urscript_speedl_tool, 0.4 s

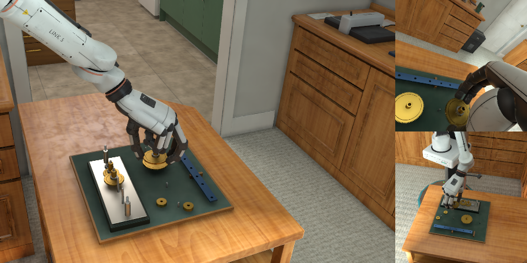R -65 658 930, 2 100 0, 100 -2 -6, 54, tips 21 29 176, 34 104 178, 9 105 177, -14 60 80, -31 59 72. Base. Camera 792, 4 53 85, 100 -7 0

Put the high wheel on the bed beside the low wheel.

speedl(in_tool([-0.087, -0.165, -0.004, 0.00, 0.01, -0.08]), a=5)
rq_move(181)
set_thumb([0.000, 0.000, 0.000])
set_index([0.000, 0.000, 0.000])
set_middle([0.000, 0.000, 0.000])
set_ring([0.000, 0.000, 0.000])
set_little([0.000, 0.000, 0.000])
set_base([0.000, 0.000, 0.000])
